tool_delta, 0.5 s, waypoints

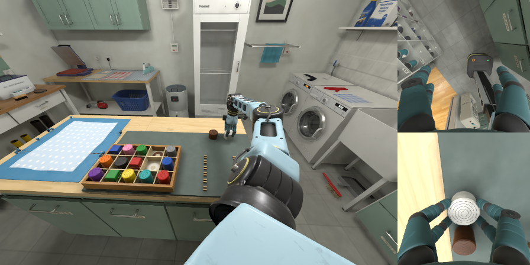R 195 525 668, 0 100 0, -4 0 -100, 41, tips 19 -28 130, 19 29 130, -19 29 131, -19 -29 131. L -433 245 -150, 0 100 0, 54 0 84, 112, tips 19 66 131, 19 -66 131, -19 -66 131, -19 66 131. Base. Head -57 38. Camera 584, 0 62 78, 100 0 0

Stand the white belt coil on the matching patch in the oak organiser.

R486509426500500500486t500504499i500492498m500491498r500509498 L500500500 B500500500 E500500
